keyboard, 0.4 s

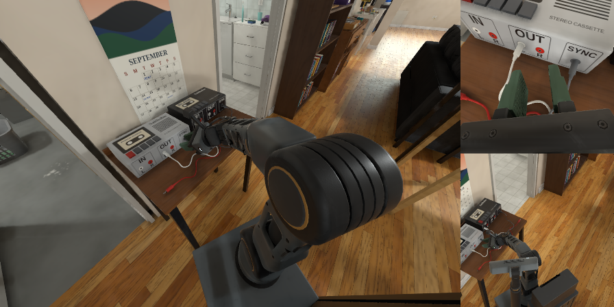R -159 398 424, -83 49 26, 21 -16 96, 30. Base. Camera 488, 0 73 68, 100 0 0

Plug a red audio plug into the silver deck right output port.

> f5 s30 i1 q16 l2
